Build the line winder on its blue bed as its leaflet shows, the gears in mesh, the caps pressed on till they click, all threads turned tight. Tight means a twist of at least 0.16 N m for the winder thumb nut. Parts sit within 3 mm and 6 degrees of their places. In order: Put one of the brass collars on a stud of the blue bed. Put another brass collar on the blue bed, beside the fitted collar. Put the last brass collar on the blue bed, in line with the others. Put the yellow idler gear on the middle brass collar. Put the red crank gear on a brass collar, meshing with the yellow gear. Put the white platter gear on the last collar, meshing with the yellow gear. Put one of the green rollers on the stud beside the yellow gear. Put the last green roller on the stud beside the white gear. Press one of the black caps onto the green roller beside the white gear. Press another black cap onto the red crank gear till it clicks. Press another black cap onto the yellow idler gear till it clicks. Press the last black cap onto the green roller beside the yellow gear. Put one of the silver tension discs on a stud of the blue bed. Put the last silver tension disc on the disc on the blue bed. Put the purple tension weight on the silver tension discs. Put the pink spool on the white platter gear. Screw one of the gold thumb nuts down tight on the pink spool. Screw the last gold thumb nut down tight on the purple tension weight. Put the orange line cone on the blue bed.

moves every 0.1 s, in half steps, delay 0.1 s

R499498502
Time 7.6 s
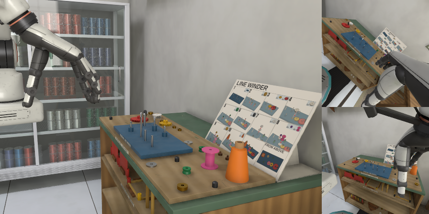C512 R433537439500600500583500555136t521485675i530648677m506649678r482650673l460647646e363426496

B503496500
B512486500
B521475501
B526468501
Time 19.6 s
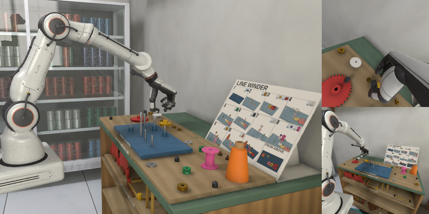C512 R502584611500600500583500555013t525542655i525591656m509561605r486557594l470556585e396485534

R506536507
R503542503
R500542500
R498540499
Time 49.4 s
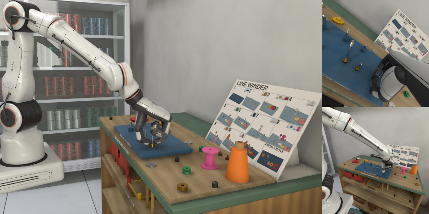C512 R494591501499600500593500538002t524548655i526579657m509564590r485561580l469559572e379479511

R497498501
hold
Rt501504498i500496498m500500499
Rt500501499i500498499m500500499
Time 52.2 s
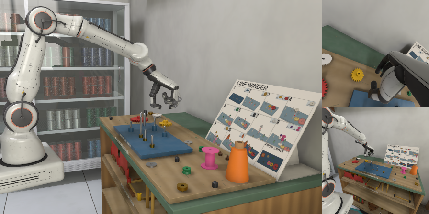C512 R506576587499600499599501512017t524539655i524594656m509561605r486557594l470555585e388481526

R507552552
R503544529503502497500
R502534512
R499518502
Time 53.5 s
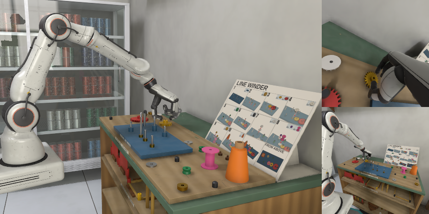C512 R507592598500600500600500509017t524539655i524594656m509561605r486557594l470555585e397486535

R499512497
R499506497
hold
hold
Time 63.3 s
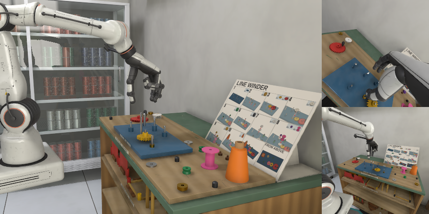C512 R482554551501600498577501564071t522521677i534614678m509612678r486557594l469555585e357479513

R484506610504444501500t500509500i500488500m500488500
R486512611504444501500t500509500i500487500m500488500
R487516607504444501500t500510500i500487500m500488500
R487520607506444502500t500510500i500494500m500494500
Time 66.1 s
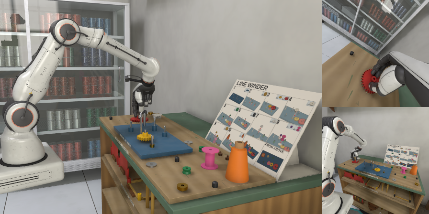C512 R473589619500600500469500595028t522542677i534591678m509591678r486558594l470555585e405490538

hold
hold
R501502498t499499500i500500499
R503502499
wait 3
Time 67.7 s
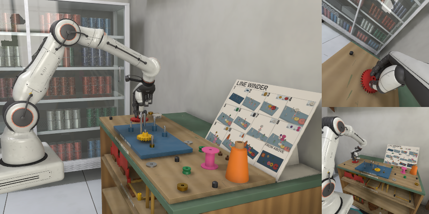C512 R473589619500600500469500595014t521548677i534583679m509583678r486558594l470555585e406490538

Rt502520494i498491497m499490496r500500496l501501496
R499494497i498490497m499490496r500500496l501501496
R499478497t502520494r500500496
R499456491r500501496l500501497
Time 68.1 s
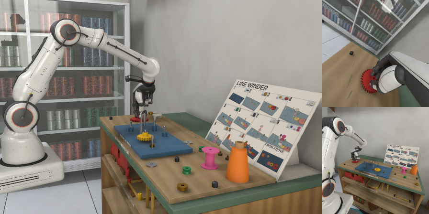C512 R473589619500600500469500595011t522549677i534583678m508581678r486557588l470557579e405490538

R502436479i498490496r499501496l500501497
R507426460
R510426437500502500500t499518494r500501496l500501497
R513432419
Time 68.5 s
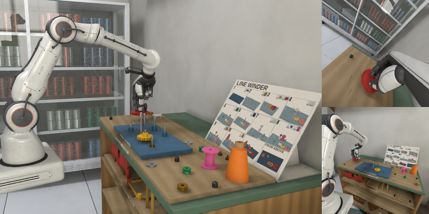C512 R474575613501600500469500595010t523550677i534582678m508581678r486558584l470558575e401486533

R514438406499502502500r500501497l500501497
R516450401r499502498
R517456399497502501500
R516460396497504501500
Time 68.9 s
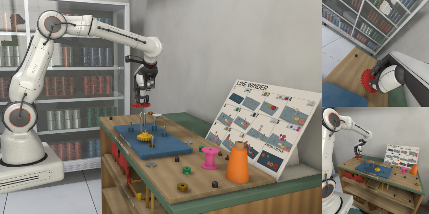C512 R478563593501600501470499596010t523550677i534582678m508581678r486560580l469559572e396483525

R515464392
R518468391497502503500
R517474393497502503500t498518494r500501499
R517478393497502503500
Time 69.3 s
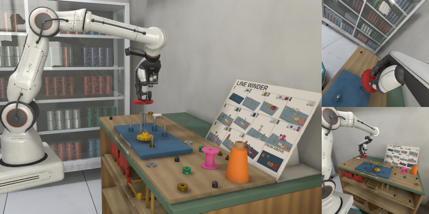C512 R481556571501600501473499596010t523550677i534582678m508581678r486560580l469559572e394482519

R517480388497502501500
R517484388497504501500
R516490390
R519496387497502503500
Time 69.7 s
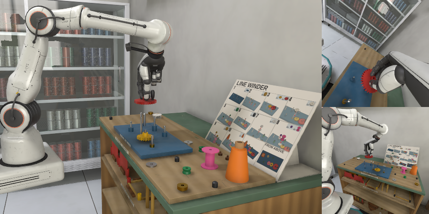C512 R485552547501600502475499597010t523550677i534582678m508581678r486561579l469559572e395482514

R519502389497502503500
R519508389t497518494
R516516390497502501500
R516528395497504501500
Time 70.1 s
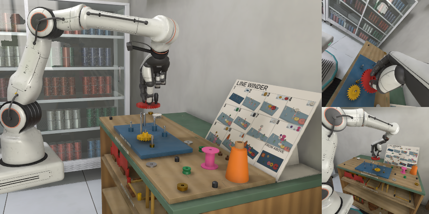C512 R489552526500600502476499597010t522550677i534582678m508581678r486561579l469559572e400484510

R517542399
R511552418
R508558443
R503556465496502500500
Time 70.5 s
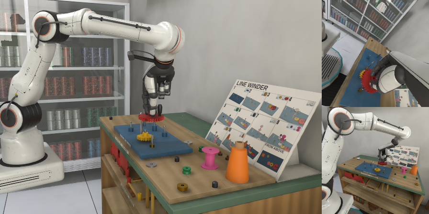C512 R492562504500600502478498598010t522550677i534582678m508581678r486561579l469559572e408489502

R502546484
R500530496
R498512499
hold
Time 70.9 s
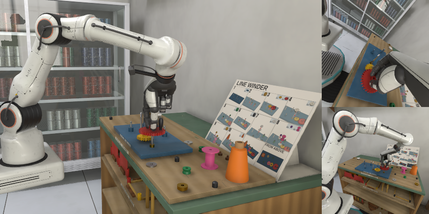C512 R493571501499600500479500598010t522550677i534582678m508581678r486561579l469559572e409490501

hold
hold
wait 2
R497496501
hold
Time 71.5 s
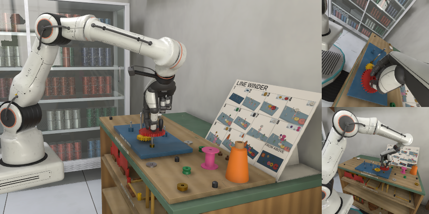C512 R493571501500600500479500598010t522550677i534582678m508581678r486561579l469559572e409489501

R497498501
hold
hold
R499502502
R499506504
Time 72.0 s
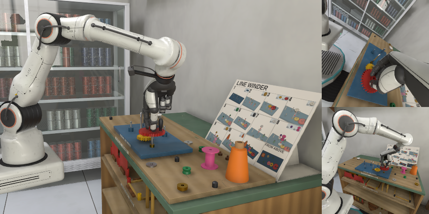C512 R493571501500600500479500598010t522550677i534582678m508581678r486561579l469559572e409489501

R497508503
R497508501
R498508499
R500510500
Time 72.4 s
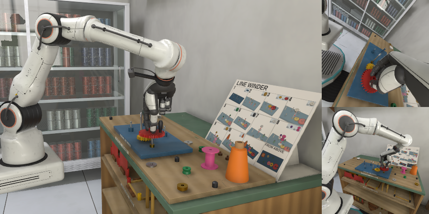C512 R493573501500600500479500598010t522550677i534582678m508581678r486561579l469559572e409490501

R498514499
R498522499
R498524499
R498526499
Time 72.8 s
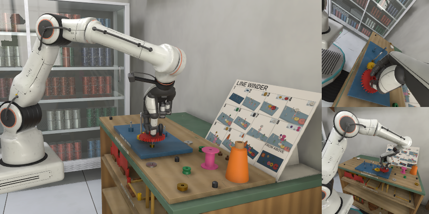C512 R493577501500600500479500598010t521550677i534582678m508581678r486561579l469559572e410490501

R498522499
R497516501
hold
hold
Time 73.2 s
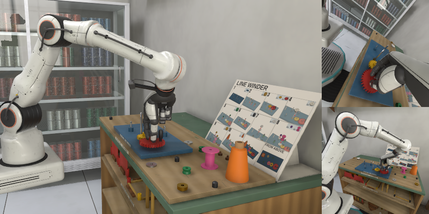C512 R493582501499600500479500598010t521550677i534582678m508581678r486561579l469559572e411491501

R498498499
hold
Rt498513496i498493498m500493497
Rt499504499i499498499m500498499
Rt500499500i500501500m500501500
R498496499t500499500i500501500m500501500
Rt500498500i500501500m500501500
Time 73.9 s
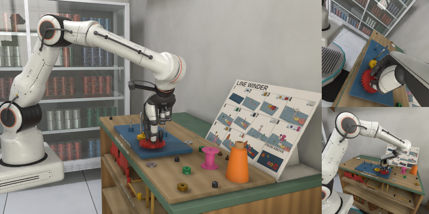C512 R493582501500600500479500598012t521549677i534583678m508582678r486561579l469559572e411491501

R497494501t500498500i500502500m500502500
R497492501t500495500i500505500m500506500r500499502l500499502
R497484501t500490500i500511500m500513499
R499474502t500486500i500515500m500515499r500497508l500499506
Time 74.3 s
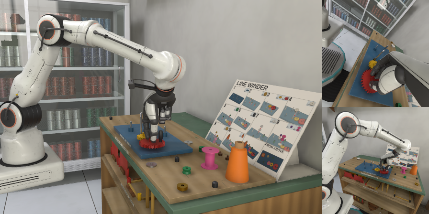C512 R493581501500600500479500598022t521545677i534588678m508588679r486560581l469559573e410490501

R499458513500502500500t500484500i500516500m501516500r500498506l502496506
R500446528500508500500t500486500i500513500m501513500l501498507
R499448556500518500500r500500503l501499506
R500460582500524500500m500503500r500500503
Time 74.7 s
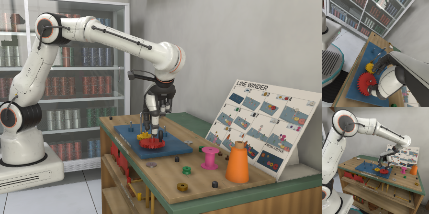C512 R493573504500600500481500598057t521528677i534606678m509606678r486558587l470555580e408489502

R499474599501528498500r500500503
R499482605501530498500r500500503l501500501
R500486608501532498500r500500503
R500490608501532498500l500500501
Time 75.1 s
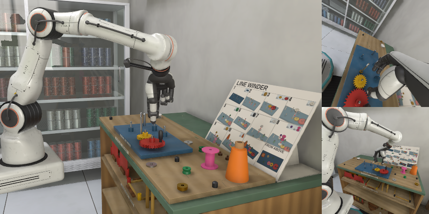C512 R493566526499600499505501600064t521524677i534609678m509609678r486558592l470555584e396483511

R502496604503532497500r500499502
R500498608503532497500
R499500605501530496500
R500502608502532494500
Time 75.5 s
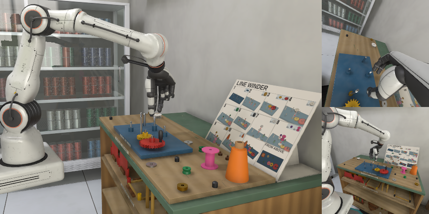C512 R494566549498600499528502596064t521524677i534609678m509609678r486557594l469555585e389481516

R501506606502532494500
R501506606501532496500
R501508606501532496500
R501508606504532495500
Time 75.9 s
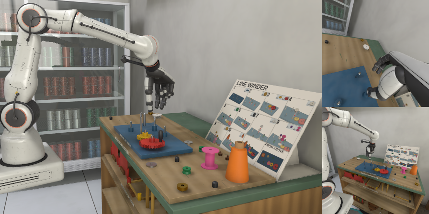C512 R494567572498600498550502586064t521524677i534609678m509609678r486557594l469556585e385480519

R501510606504530495500
R502512604501530496500
R502514604501530496500
R501516606501532496500
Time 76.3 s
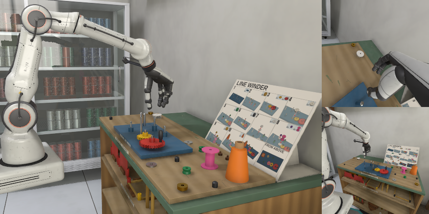C512 R495570595498600499569502572064t521524677i534609678m509609678r486557594l469556585e387481525

R501518606501532496500
R502522604501530496500
R501526600501528496500
R502528593501526496500
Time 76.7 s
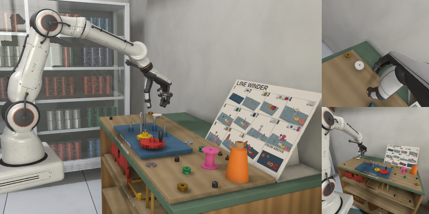C512 R495574618499600499584502554064t521524677i534609678m509609678r486557594l469556585e393484536

R501530578501522496500
R501532563501518496500
R501530541501512498500
R499526523501506498500
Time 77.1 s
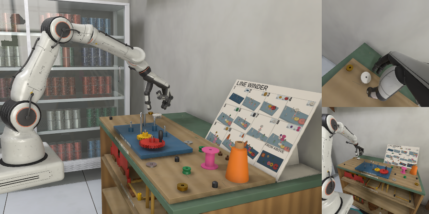C512 R496581634499600500592501540064t521524677i534609678m509609678r486557594l469556585e398489546

R500514506
hold
hold
R500498500
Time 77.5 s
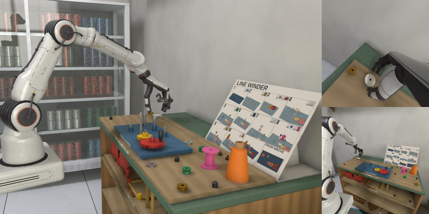C512 R496584636500600500592500538064t521524677i534609678m509609678r486557594l469556585e398490547

R500500500
R500508500500502500500
R499516502
R499522502
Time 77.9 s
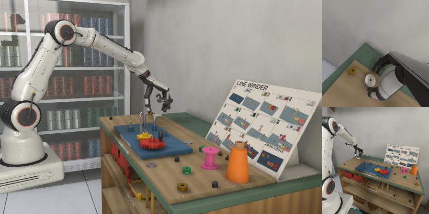C512 R496585636500600500593500538064t521524677i534609678m509609678r486557594l469556585e399490547

R500524500
R501520498
R501516498
R499506497
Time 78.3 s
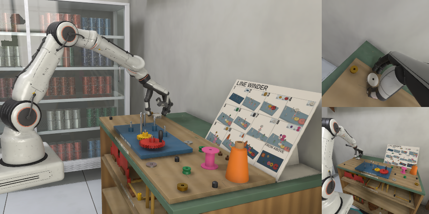C512 R496590637500600500593500538064t521524677i534609678m509609678r486557594l469556585e400491549

hold
hold
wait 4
R500498496
hold
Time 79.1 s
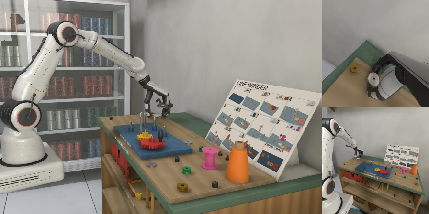C512 R496591636500600500593500537064t521524677i534609678m509609678r486557594l469556585e400491549

hold
hold
Rt500506500i500494500m500494500
Rt500512500i500488500m500489500
Rt500507500i500493500m500493500
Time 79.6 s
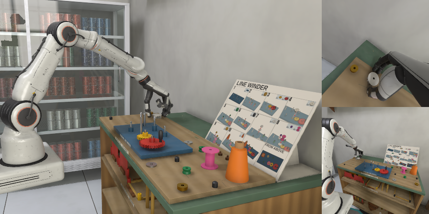C512 R496591636500600500593500537057t521527677i534605678m509605678r486557594l469556585e400491548

Rt501506499i499497499m500497499r500500499l501500499
R501498498t501512497i499495498m500496498r500500496l501500496
Rt502518496i499491498m500493498
R500488496t501517496i499490498m500492498r500500496l501501496
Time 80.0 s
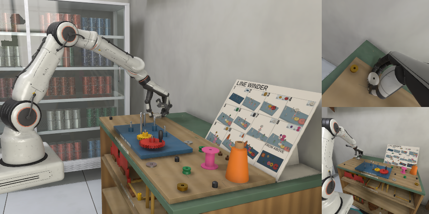C512 R496591636500600500593500537044t521535676i534600678m509600677r486557591l470556582e400491549

R499474493t501517496i499489498m500491498r500500496l501501496
R497460481r500500496
R492452460r500501496l500501497
R490448438t501518496r500501496l500501497
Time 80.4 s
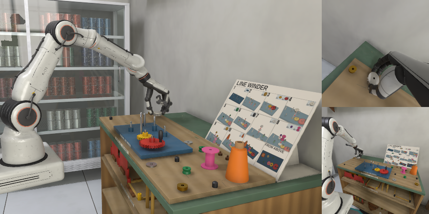C512 R496585633500600500593500538043t521535676i534599678m509599677r486557586l470557578e397488544

R489446420
R486448406r499501497l500501497
R486452400
R484456399r499502498l500501498
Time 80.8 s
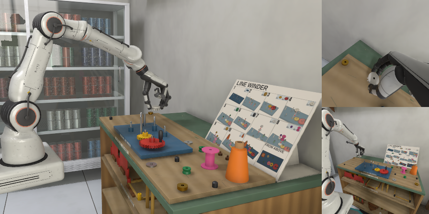C512 R493574616501600501593499538043t521535676i534599678m509599677r486558582l470558574e387482531

R484460399
R484460395
R486464395r500502498
R486466395
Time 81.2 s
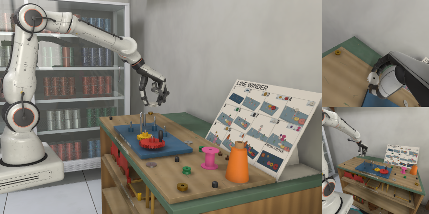C512 R490567597501600501593499538043t521535676i534599678m509599677r486559581l469559573e378479522

R483468392
R482470394
R485472393
R485474393
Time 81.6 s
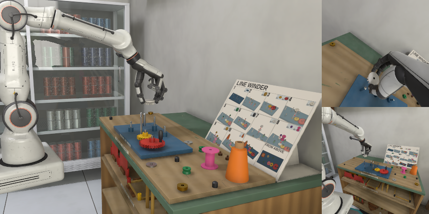C512 R487559571501600501593499538043t521535676i534599678m509599677r486561579l469559572e362478513

R485478393
R483482392
R484486395
R485494402
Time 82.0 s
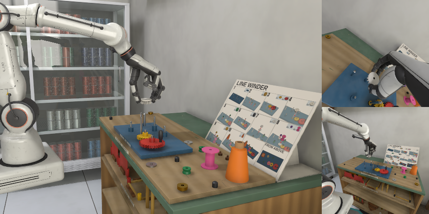C512 R484555551501600501593499538043t521535676i534599678m509599677r486561579l469559572e354479512

R490502416
R492514439
R496520462
R497518480
